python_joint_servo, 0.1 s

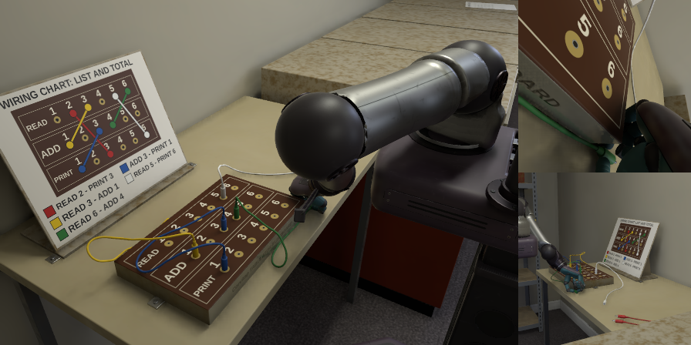R joints -72 89 -36 134 17 -22 54, 325 -49 0, -12 -48 -87, 97 -24 0, 3, tips 17 34 106, 18 59 108, 6 44 74, -10 40 66, -21 39 60. Torso joints 795. Base. Camera 4 734 612, 44 -73 -52, -85 -52 0
arm.servo_j([-1.262, 1.545, -0.623, 2.331, 0.293, -0.392, 0.946])
arm.gripper.move(0.003)
arm.move_thumb(0.017, 0.034, 0.106)
arm.move_index(0.018, 0.059, 0.108)
arm.move_middle(0.006, 0.044, 0.074)
arm.move_ring(-0.010, 0.040, 0.066)
arm.move_little(-0.021, 0.039, 0.060)
torso.move(0.795)
base.move(0.000, 0.000, 0.000)

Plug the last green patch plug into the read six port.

arm.servo_j([-1.262, 1.548, -0.621, 2.329, 0.293, -0.392, 0.946])
arm.gripper.move(0.001)
arm.move_thumb(0.018, 0.035, 0.105)
arm.move_index(0.019, 0.057, 0.106)
arm.move_middle(0.006, 0.044, 0.072)
arm.move_ring(-0.010, 0.040, 0.064)
arm.move_little(-0.021, 0.039, 0.059)
